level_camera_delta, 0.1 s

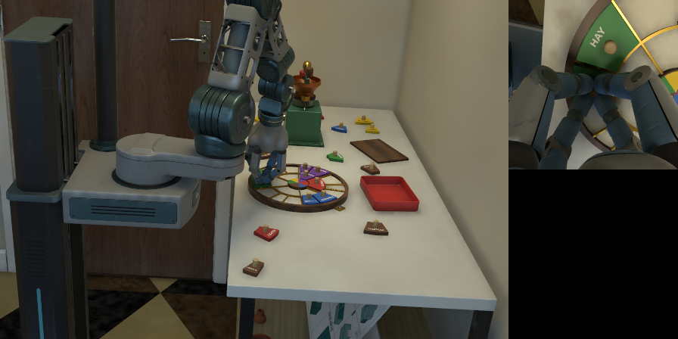R 67 742 1661, -6 99 11, 83 11 -55, 7, tips 0 -13 156, 13 0 157, 0 13 156, -12 0 157. Base. Camera 783, 2 40 92, 100 -6 0

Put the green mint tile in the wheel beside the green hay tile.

R500501500500500500493t500503499i495500498m500496498r504500498 B500500500
